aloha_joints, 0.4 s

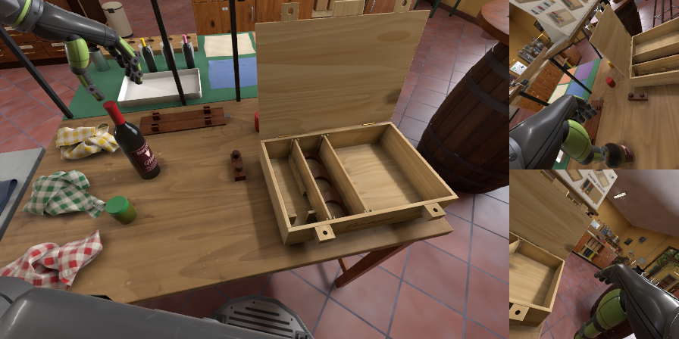R joints -29 63 58 124 77 -62 5, 404 -442 228, 41 4 -91, 90 11 41, 96, tips 15 -12 123, 21 106 124, 4 106 125, -13 107 122, -28 104 102. L joints 130 79 -103 107 106 -75 1, 430 338 292, 0 -1 -100, -87 50 -1, 60, tips 15 -9 125, 21 -84 125, 4 -84 125, -13 -85 122, -28 -87 110. Torso joints 364. Base. Head 10 52. Camera 94 13 526, 61 11 -79, 17 -98 0
[2.264, 1.371, -1.802, 1.868, 1.843, -1.306, 0.012, 0.62, 0.015, -0.009, 0.125, 0.021, -0.084, 0.125, 0.004, -0.084, 0.125, -0.013, -0.085, 0.122, -0.028, -0.087, 0.110, -0.509, 1.096, 1.004, 2.163, 1.337, -1.085, 0.087, 1.00, 0.015, -0.012, 0.123, 0.021, 0.106, 0.124, 0.004, 0.106, 0.125, -0.013, 0.107, 0.122, -0.028, 0.104, 0.102, 0.364, 0.000, 0.000, 0.000, 0.176, 0.908]

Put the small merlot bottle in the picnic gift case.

[2.259, 1.407, -1.785, 1.824, 1.829, -1.344, -0.030, 0.62, 0.015, -0.009, 0.125, 0.021, -0.084, 0.125, 0.004, -0.084, 0.125, -0.013, -0.084, 0.122, -0.028, -0.087, 0.110, -0.509, 1.096, 1.004, 2.163, 1.336, -1.085, 0.087, 1.00, 0.015, -0.012, 0.123, 0.021, 0.106, 0.124, 0.004, 0.106, 0.125, -0.013, 0.107, 0.122, -0.028, 0.104, 0.102, 0.364, 0.000, 0.000, 0.000, 0.176, 0.908]
